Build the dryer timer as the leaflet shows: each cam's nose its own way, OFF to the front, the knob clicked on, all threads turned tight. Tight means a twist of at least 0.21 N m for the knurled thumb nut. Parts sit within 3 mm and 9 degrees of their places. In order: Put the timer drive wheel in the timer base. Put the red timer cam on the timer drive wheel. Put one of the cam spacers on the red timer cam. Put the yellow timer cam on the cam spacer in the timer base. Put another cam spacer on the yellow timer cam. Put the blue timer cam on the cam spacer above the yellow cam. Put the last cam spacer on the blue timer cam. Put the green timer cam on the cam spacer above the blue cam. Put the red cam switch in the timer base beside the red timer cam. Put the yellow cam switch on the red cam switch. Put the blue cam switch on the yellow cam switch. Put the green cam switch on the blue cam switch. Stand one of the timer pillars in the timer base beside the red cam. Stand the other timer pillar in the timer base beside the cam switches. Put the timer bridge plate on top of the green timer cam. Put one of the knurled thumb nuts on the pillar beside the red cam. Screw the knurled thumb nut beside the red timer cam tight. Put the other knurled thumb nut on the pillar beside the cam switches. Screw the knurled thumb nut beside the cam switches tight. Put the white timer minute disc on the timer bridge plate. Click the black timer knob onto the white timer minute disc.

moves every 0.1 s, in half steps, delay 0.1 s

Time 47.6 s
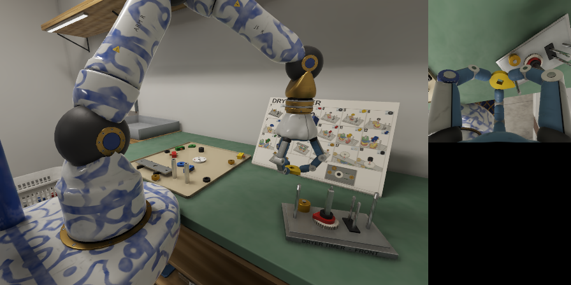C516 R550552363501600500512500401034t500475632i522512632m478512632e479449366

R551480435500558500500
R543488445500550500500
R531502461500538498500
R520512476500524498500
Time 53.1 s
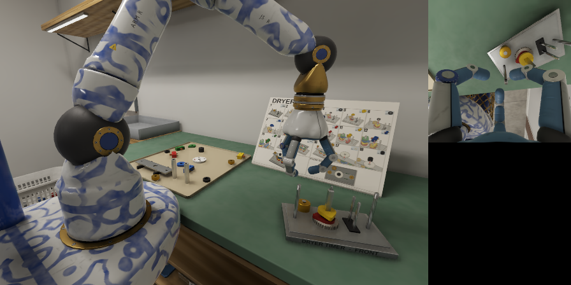C516 R548550358500600500534501406038t500473632i523513632m477513632e478447362

R447512543500424500500t500500501i500500501m500500501
R445512543500424500500
R447514541500426500500
R447514543500426500500
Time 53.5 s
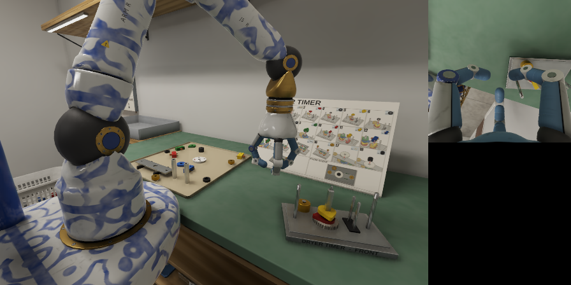C516 R535553368500600500584500446036t500474633i522513633m478513633e469442356

R447512543500424500500
R445512543500424502500
R445512543500426502500
R447512543502424500500
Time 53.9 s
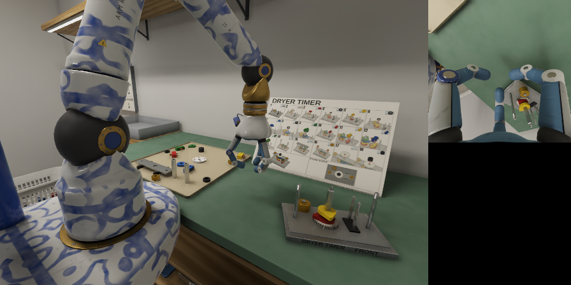C516 R524556377500600500600500495036t500474633i523513633m478513633e466441354

R447512543502424500500
R447512543500424500500
R447512543500424500500
R447512541500426502500
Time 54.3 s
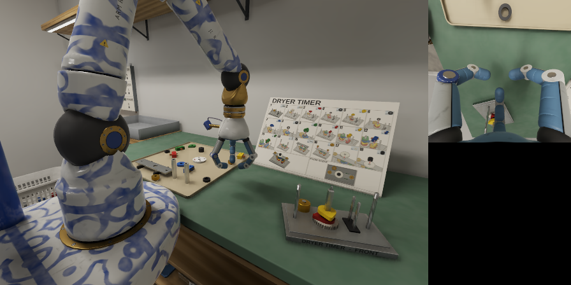C516 R511559388500600500582500557036t500474633i523513633m478513633e462440354

R447512541500426502500
R445514543500424500500
R449516539502428500500
R455520535502436502500
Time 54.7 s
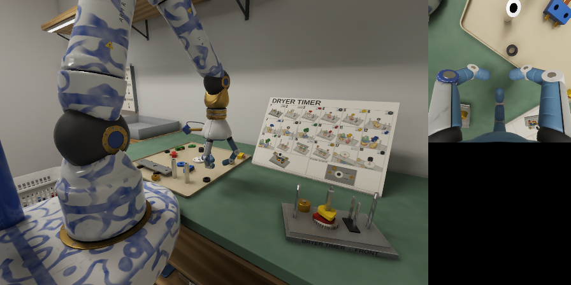C516 R500562396500600499543501590036t500474633i523513633m478513633e461440355

R468532527500454502500
R480542516500474500500
R492536508500488500500
R498522502
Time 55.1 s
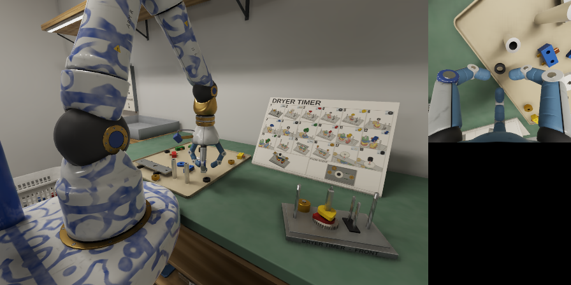C516 R493569401499600499508501600036t500474633i523513633m478513633e462442361

R500512500
R500506500502500500500
hold
R500500498
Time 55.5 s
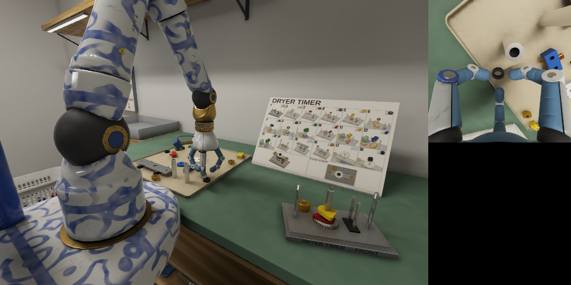C516 R492572402499600500506501600036t500474633i523513633m478513633e464443364

hold
hold
R502508500
R504518500t500502499i497498498m503498498
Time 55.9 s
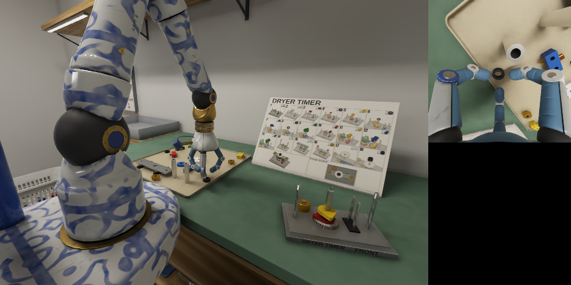C516 R492573402499600500506500600036t500474633i523513633m478513633e464443364

R504526502t500501500i499499500m501499500
R502530502t500502499i497499499m503498499
R500526500t500500501i500500501m500500501e504514524
R500520500e500510518
